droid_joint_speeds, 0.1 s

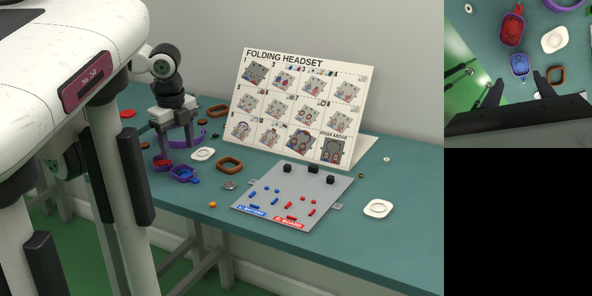R joints -58 106 88 139 77 79 42, 549 -71 822, 0 0 -100, 85 -52 0, 62. Torso joints 522. Base. Camera -642 -601 1546, 82 29 -49, 27 -96 -10

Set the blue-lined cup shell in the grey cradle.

[0.02, -0.04, 0.10, 0.00, 0.10, -0.04, -0.01, 0.44, 0.000, 0.000, 0.000, 0.00]
